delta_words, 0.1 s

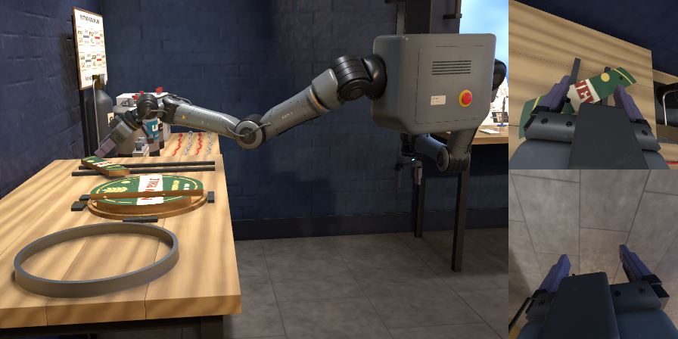R 657 578 2125, 0 100 0, 93 0 36, 94. L -503 310 1628, -76 66 0, -11 -13 99, 84. Base. Camera 1208, 0 23 97, 100 2 0

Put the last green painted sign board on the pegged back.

R right 0 L right 10 down 1 away 2 tipaway 5 cw 5 tipright 1 B500500500
